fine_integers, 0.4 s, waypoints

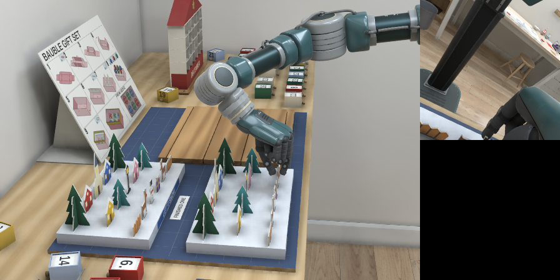R 497 36 76, -12 2 -99, -97 21 12, 1, tips 15 35 124, 16 57 126, 6 44 64, -10 43 56, -22 42 51. Base. Camera 498 1237 654, 11 -91 -39, -99 -11 -2
49692,3622,7604,19156,-23848,-1442,90,1498,3463,12433,1648,5677,12579,642,4429,6357,-1049,4283,5637,-2220,4168,5136,0,0,0

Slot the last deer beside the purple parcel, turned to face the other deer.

49751,3609,8074,19156,-23849,-1444,1203,1489,2604,12429,1514,6743,12580,644,4369,7178,-1041,4170,6362,-2217,4051,5737,-5,-2,0
